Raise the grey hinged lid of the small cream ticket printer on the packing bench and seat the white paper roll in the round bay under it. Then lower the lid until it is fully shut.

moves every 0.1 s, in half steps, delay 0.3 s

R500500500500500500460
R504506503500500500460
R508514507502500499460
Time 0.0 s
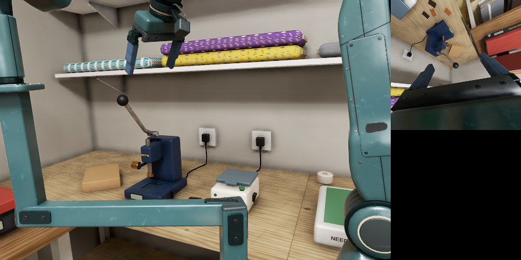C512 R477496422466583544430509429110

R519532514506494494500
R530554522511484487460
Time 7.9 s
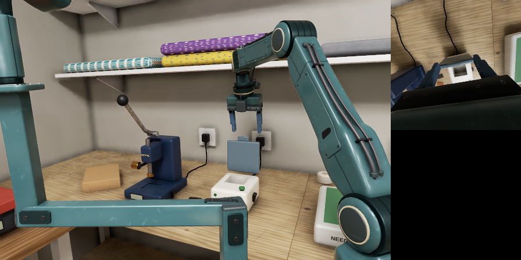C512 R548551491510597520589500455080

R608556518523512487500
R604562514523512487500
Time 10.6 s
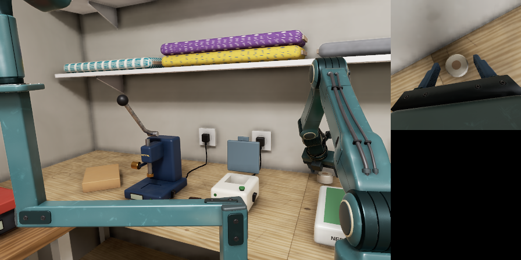C512 R624599506545574550574500433080

R500500500501500497471
hold
R500500500500500500500
hold
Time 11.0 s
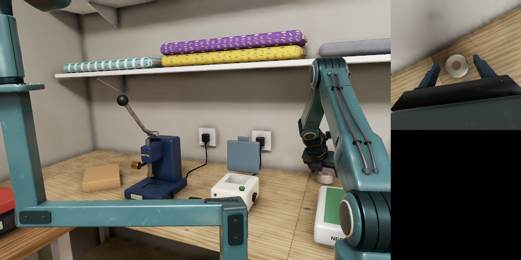C512 R624599507545574550574500433080

hold
R500500500
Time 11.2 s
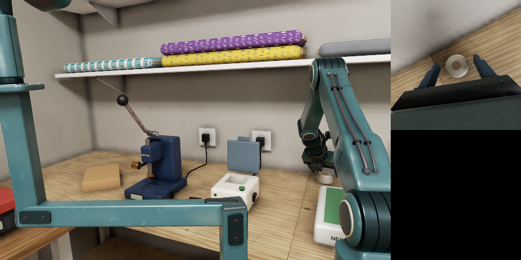C512 R624599506546573550574500433074

R500496500500500500495
R500490500
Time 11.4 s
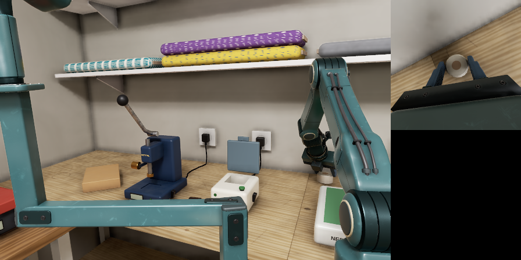C512 R625599507546573550574500433054

R496484497
R486486492
R468486483500496500500
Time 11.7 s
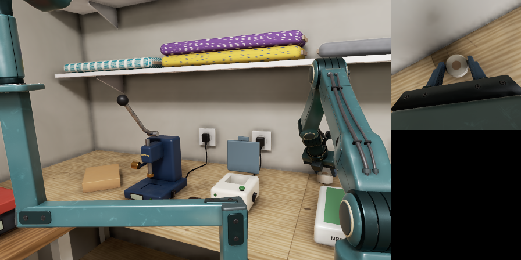C512 R625598507546573550574500433054

R449480473500492500500
R430474461500482500500
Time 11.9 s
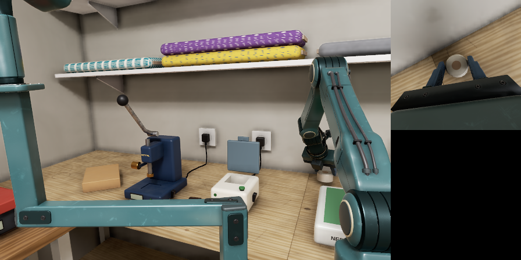C512 R624597506546573550574500433054

R416468451500472500500
R410468445500464500500
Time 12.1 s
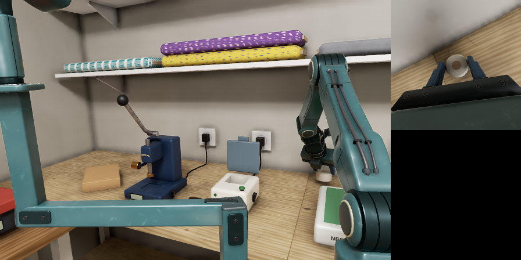C512 R622596505545573551574500433054

R409466443500462500500
R409466443500462500500
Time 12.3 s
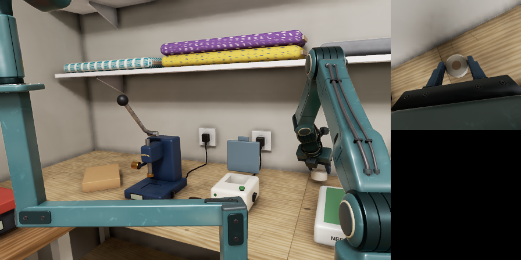C512 R615593501543573553578500437054

R408466441498460501500
R409468443498460501500
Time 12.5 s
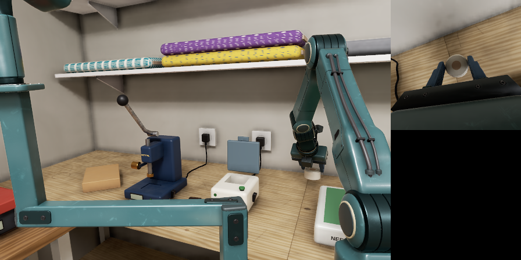C512 R606590496536573558585500447054

R408468441500460500500
R407468444500462500500
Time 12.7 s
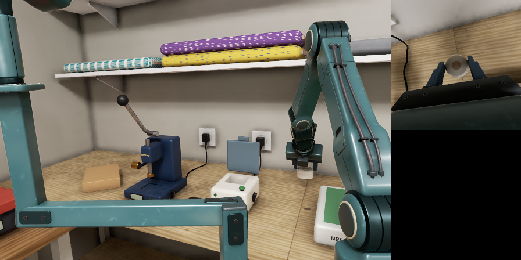C512 R597586490528573562591500459054

R405470445500462500500
R401472450500460500500
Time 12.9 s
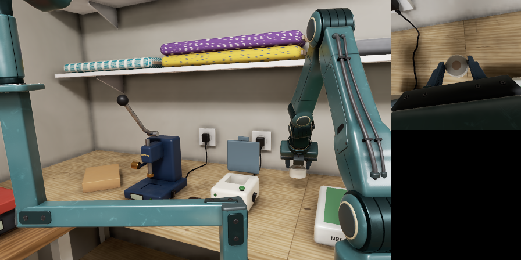C512 R588583485519573565596500472054

R397476454500460500500
R392482466498460501500
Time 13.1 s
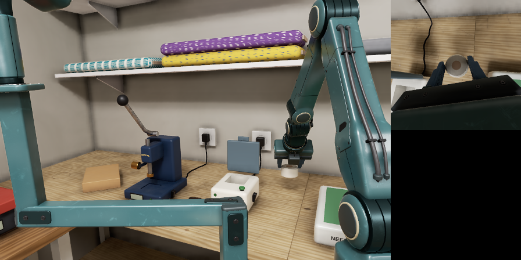C512 R578580479511573568599500485054

R388488480498460501500
R391498497500466500500
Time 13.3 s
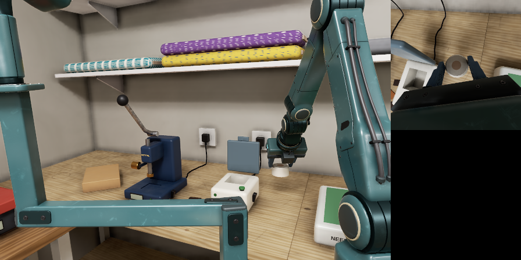C512 R568577474502573568600500498054

R398508513501474502500
R419512522501484502500
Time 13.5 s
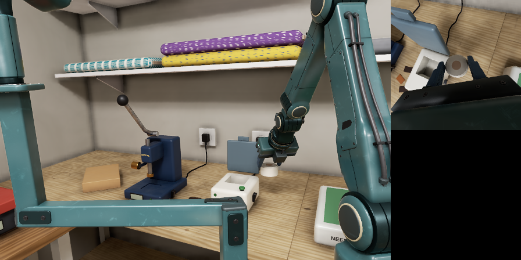C512 R558575470492573568599500512054

R447512520500492500500
R474508515500496500500
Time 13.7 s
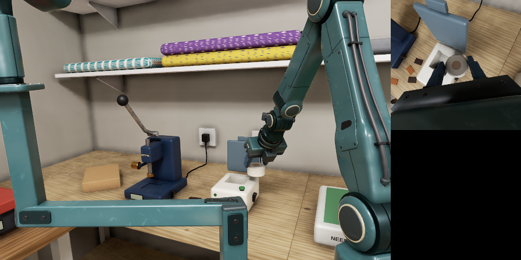C512 R546574469484573566597500524054

R490502508
hold
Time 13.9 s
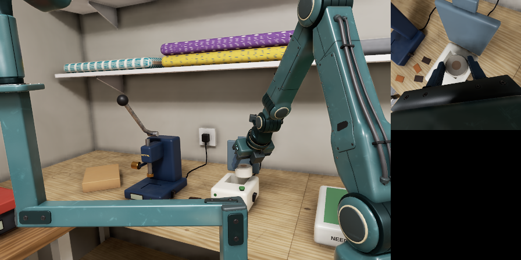C512 R538576472479573565595500530054

hold
hold
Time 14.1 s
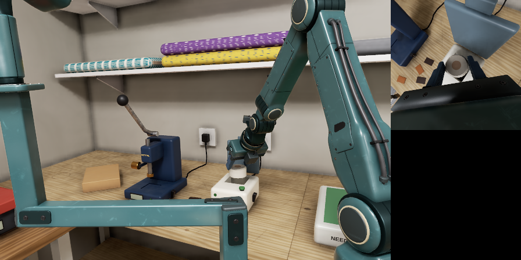C512 R534577473478573565595500532054

R502510499
R502520499
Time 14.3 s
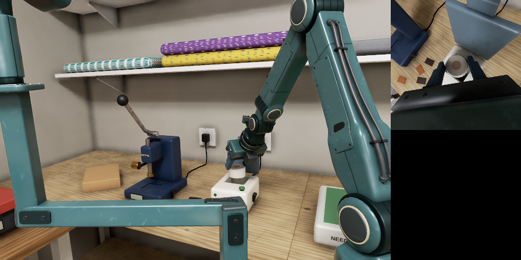C512 R534576474478573565595500532054

R500534500
R500544500
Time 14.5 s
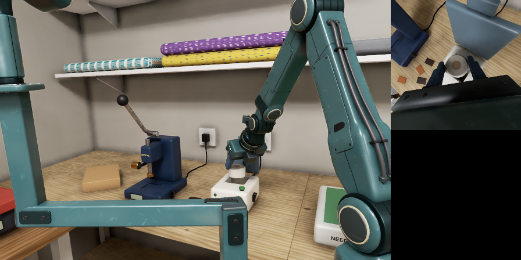C512 R534576474478573565595500532054

R500546500
R500538500
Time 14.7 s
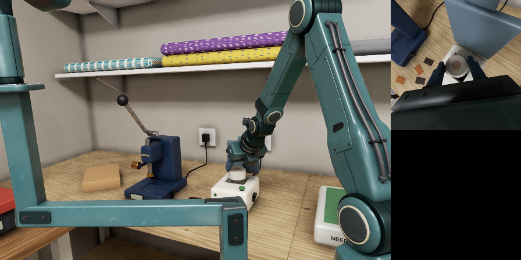C512 R534579474478573565595500532054

R500526500
R500518500
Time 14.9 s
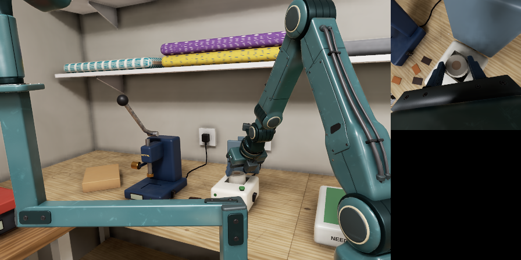C512 R534584474478573565595500532054

R500510500
hold
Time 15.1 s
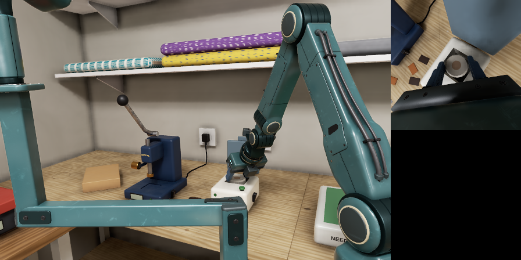C512 R534587474478573565595500532054

hold
hold
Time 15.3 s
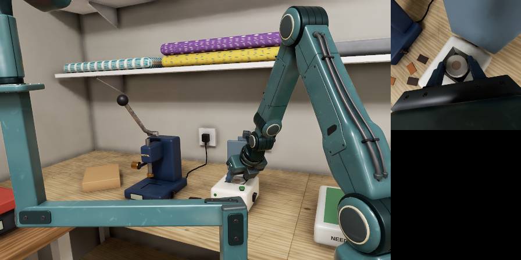C512 R534589474478573565595500532054

R500500500500500500510
R500500500500500500504
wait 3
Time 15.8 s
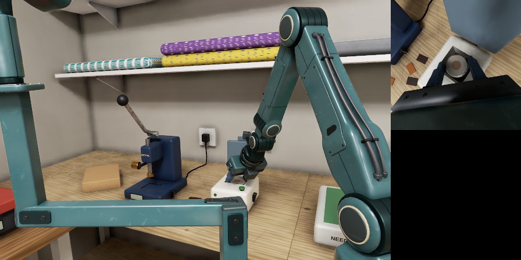C512 R534589474478573565595500532054

hold
R500494500
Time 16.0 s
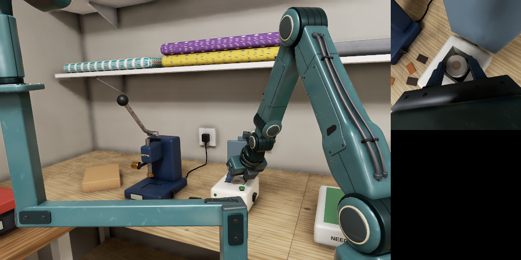C512 R534589474478573565595500532057

R500484500
R501468502500502500500
R502458503497506499500
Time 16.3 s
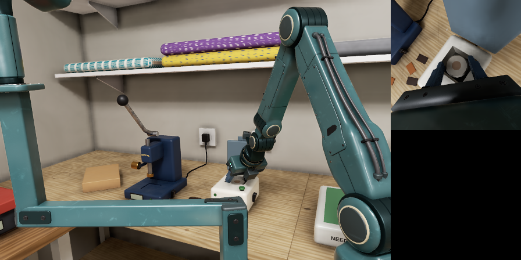C512 R534589474478573565595500532057

R505446509489514497500
R509436511479530495500
